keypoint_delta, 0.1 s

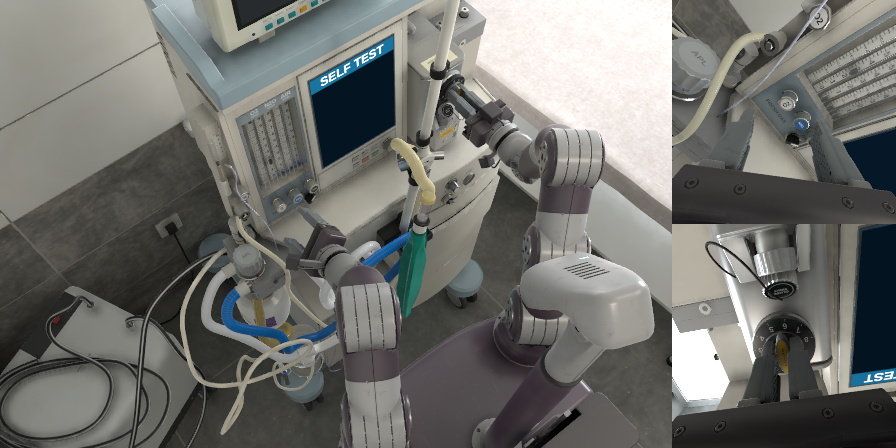R 220 1075 932, -58 -1 82, -82 0 -58, 15. L -122 1159 660, -53 36 76, 44 -65 62, 62. Camera 2282, -3 87 50, 100 4 0

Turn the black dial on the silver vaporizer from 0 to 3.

R500500499489500491512499508 L500499497500500501500500501
